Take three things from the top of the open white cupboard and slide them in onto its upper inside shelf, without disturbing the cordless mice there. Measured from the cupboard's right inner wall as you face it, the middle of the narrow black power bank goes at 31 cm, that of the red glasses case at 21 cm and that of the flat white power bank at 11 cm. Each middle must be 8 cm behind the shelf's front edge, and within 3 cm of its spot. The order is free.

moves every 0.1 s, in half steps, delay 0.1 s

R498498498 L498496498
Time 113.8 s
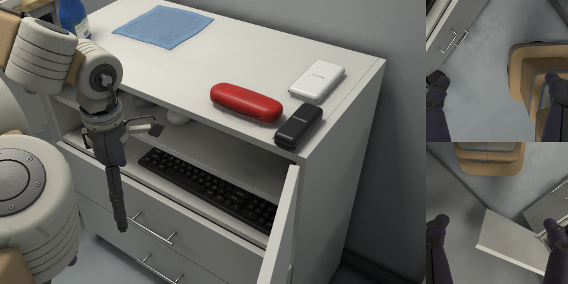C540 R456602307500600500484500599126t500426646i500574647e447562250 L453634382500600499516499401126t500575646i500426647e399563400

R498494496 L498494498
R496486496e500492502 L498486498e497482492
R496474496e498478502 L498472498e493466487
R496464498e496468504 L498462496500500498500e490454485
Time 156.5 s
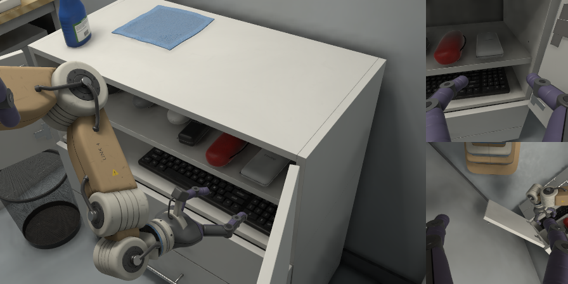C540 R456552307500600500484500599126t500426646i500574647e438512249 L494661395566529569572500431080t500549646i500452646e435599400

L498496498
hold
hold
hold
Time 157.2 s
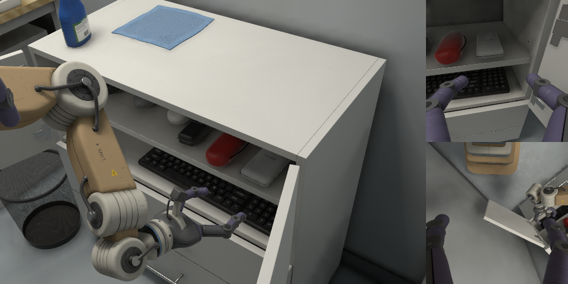C540 R456552307500600500484500599126t500426646i500574647e438512249 L493661395566529569572500431080t500549646i500452646e435599400

done
